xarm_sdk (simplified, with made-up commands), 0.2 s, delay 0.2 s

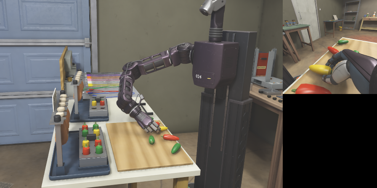R 370 -77 27, -63 20 -75, 30 95 0, 23, tips 13 20 105, 20 56 106, 6 55 106, -8 34 55, -18 33 50. Base. Camera 1250 766 535, -65 -71 -27, -74 67 2
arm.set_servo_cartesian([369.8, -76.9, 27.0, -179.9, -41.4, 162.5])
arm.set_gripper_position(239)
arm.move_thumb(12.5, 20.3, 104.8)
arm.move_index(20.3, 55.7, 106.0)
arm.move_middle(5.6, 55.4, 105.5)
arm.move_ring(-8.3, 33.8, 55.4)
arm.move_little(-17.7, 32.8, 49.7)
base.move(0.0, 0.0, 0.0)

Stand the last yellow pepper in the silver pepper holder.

arm.set_servo_cartesian([370.2, -77.4, 33.2, -179.9, -41.4, 162.5])
arm.set_gripper_position(69)
arm.move_thumb(13.1, 26.9, 103.3)
arm.move_index(19.2, 50.8, 104.9)
arm.move_middle(5.6, 53.4, 104.7)
arm.move_ring(-8.3, 33.8, 53.4)
arm.move_little(-17.7, 32.8, 47.7)
